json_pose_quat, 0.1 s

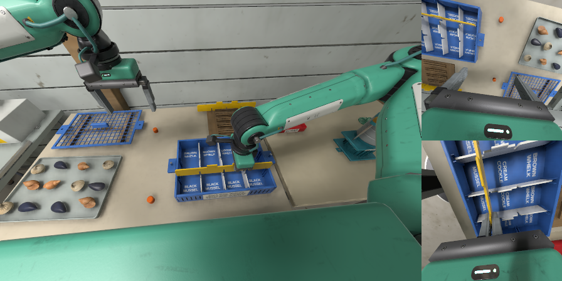R 354 -120 119, 0 -1 -100, 100 0 0, 4. L 464 189 315, 0 0 -100, 0 100 0, 110. Base. Camera 127 -7 572, 61 -6 -79, -9 -100 0
{"right": {"position": [0.354, -0.120, 0.119], "rotation": [0.004, 0.707, 0.707, -0.002], "gripper": 0.004}, "left": {"position": [0.464, 0.189, 0.315], "rotation": [0.001, 0.000, -1.000, 0.000], "gripper": 0.110}, "base": [0.000, 0.000, 0.000]}

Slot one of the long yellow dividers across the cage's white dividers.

{"right": {"position": [0.354, -0.120, 0.115], "rotation": [0.005, 0.704, 0.710, 0.004], "gripper": 0.000}}
